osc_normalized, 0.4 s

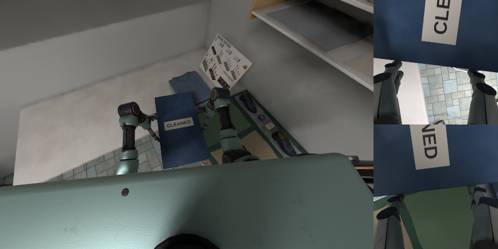R 490 -135 141, -3 29 -96, 100 4 -2, 126, tips 0 -73 146, 12 74 147, -12 74 147. L 456 152 140, 3 -30 -95, -98 -19 3, 126, tips 0 74 146, 12 -74 147, -12 -74 147. Base. Head -6 63. Camera 117 -5 835, 45 -4 -89, -10 -100 0

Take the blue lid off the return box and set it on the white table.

[0.000, 0.000, 0.000, 0.000, 0.000, 0.000, -1.00, 0.000, 0.000, 0.000, 0.000, 0.000, 0.000, 0.000, 0.000, 0.000, 0.000, 0.000, 0.000, 0.000, 0.000, 0.000, -1.00, 0.000, 0.000, 0.000, 0.000, 0.007, 0.000, 0.000, 0.000, 0.000, 0.013, 0.025, 0.027, 0.000, 0.000]
